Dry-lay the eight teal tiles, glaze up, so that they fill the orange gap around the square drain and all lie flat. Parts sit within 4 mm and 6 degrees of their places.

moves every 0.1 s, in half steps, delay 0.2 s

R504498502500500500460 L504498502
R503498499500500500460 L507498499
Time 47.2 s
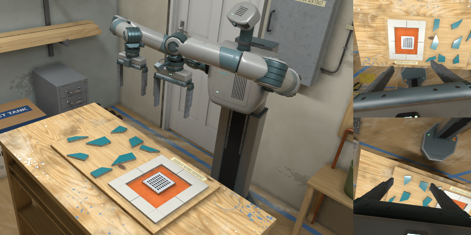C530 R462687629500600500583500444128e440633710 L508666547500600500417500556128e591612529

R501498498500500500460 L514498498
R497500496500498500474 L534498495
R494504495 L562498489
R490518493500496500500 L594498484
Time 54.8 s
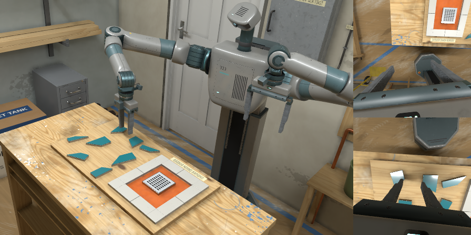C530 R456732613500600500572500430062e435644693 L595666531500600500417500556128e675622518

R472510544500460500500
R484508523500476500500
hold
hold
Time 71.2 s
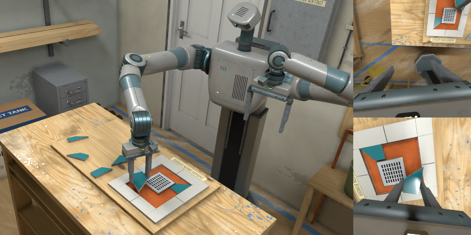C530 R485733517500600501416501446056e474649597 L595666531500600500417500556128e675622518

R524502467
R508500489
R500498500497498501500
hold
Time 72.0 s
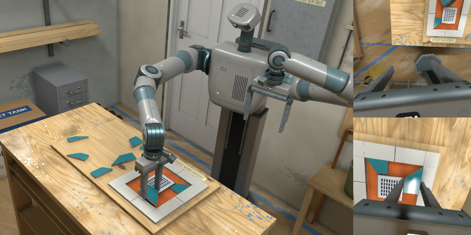C530 R493734505500600500429500429056e483652590 L595666531500600500417500556128e675623518

hold
R498498504
hold
hold
R500496504
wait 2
R500500504
R498502504
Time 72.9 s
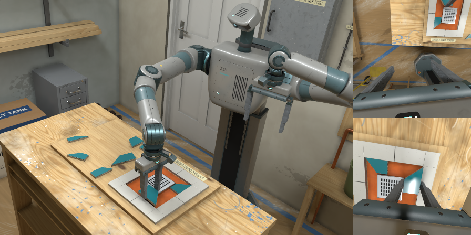C530 R493734505500600500429500429056e483652590 L595666531500600500417500556128e675623518

R498506504
R498508504
R500510504
R501508503
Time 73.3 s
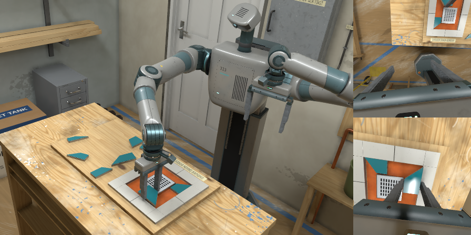C530 R493736505500600500429500429056e483653590 L595666531500600500417500556128e675623518

R501506503
R501504503500500500500
hold
hold
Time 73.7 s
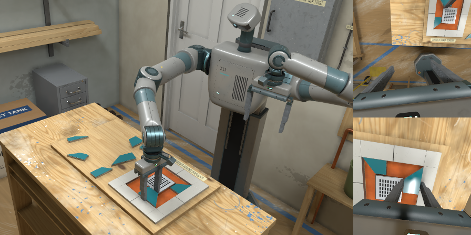C530 R493737505500600500429500429056e484654589 L595666531500600500417500556128e675623518

hold
R500496504500500500510
R500498504500500500508
hold
hold
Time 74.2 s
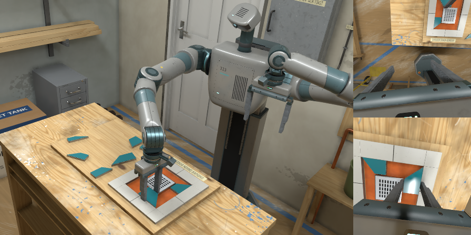C530 R493737505500600500429500429067e484654589 L595666531500600500417500556128e675623518

R501496503
R500486504
R497476505500500500497
R488466514500496500500
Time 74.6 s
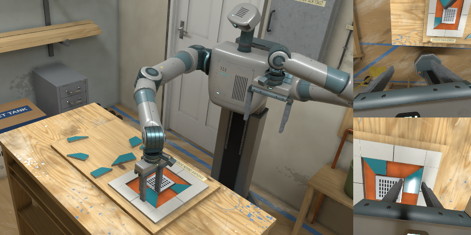C530 R493737505500600500429500429064e484654589 L595666531500600500417500556128e675623518

R474464527500490500481
R447468554500478500500
R421476578500468500500
R399486599501460498500
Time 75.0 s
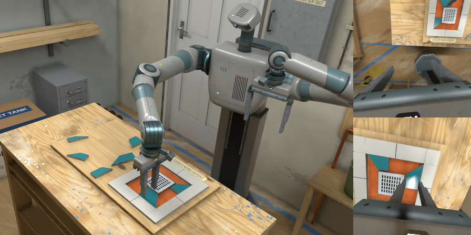C530 R490732509499600500433500425042e479650593 L595666531500600500417500556128e675623518

R389494609501456498500
R386496614501454498500
R386498614500452500500e411494605
R386498614500452500500e420498605
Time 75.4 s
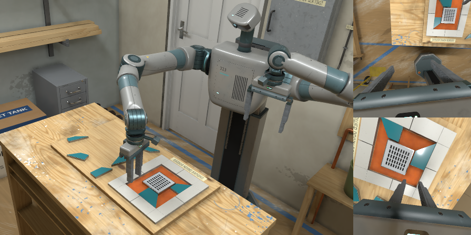C530 R471730526500600500454500411042e460647610 L595666531500600500417500556128e675623518

R386498614500452500500e429498605
R384500613503454499500
R384498613503454499500
R384500613502454501500
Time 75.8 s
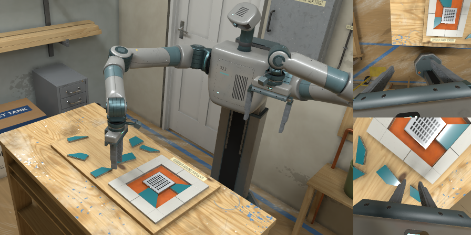C530 R451730546500600499482499402042e446646630 L595666531500600500417500556128e675622518

R386500614500452500500
R384502613500452500500
R385504613502452501500e473506590
R385506612502452501500
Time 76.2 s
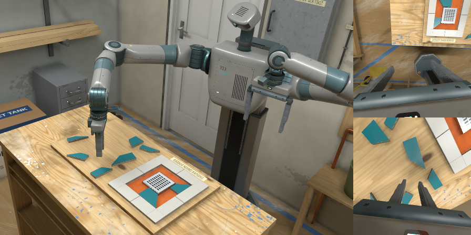C530 R433730563500600499507499400042e440647645 L595666531500600500417500556128e675622518

R388508611502452501500
R392510608500454500500
R397510602500458500500
R418510584500466500500
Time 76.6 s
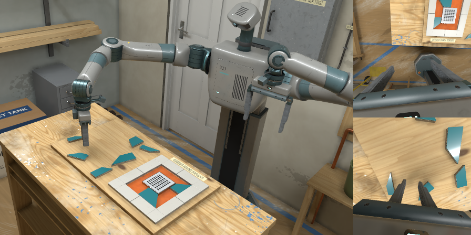C530 R411732584500600500538500408042e434650665 L594666531500600500417500556128e675622518

R442508560501476503500
R470504532501486503500
R486500513
R498498504
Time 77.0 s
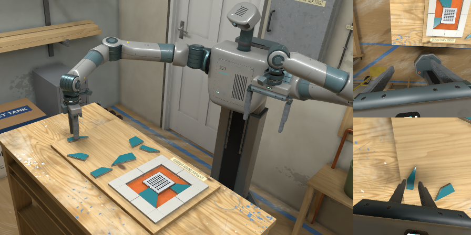C530 R399734596500600500553500415042e434652673 L594666531500600500417500556128e675622518

hold
hold
hold
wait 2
R503498499
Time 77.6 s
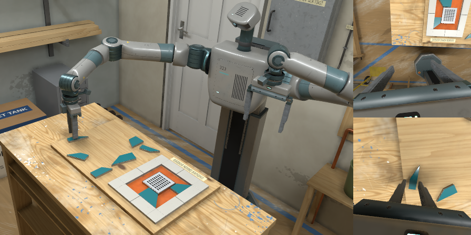C530 R398734597500600500554500416042e433652673 L594666531500600500417500556128e675622518

R505498498
hold
hold
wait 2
R502500501
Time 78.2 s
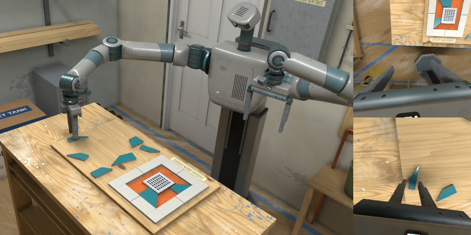C530 R399734596500600500554500416042e434652673 L594666531500600500417500556128e675622518

R502506501
R503512499
R502518501
R502516501
R502512501
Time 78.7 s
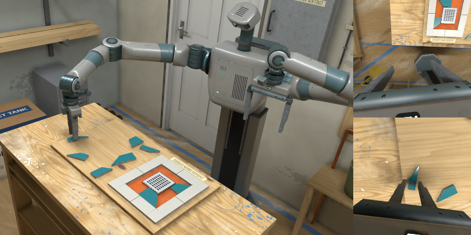C530 R399736596500600500554500416042e433653673 L594666531500600500417500556128e675622518

hold
R502500501
hold
R502498501500500500479
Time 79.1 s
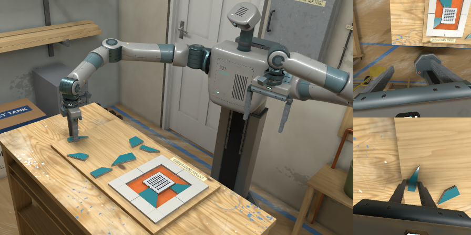C530 R399738596500600500554500416042e434654672 L594666531500600500417500556128e675622518

hold
hold
hold
R502498501500500500493
R502498501500500500504
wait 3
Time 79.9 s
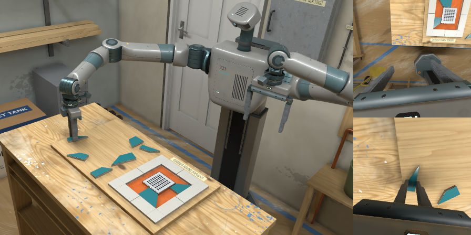C530 R398738596500600500554500416027e434654672 L594666531500600500417500556128e675622518

hold
R502488501
R504476502
R504464500
R507460499500504500500e501480494
R520466488500518500500
R536476474500536500500
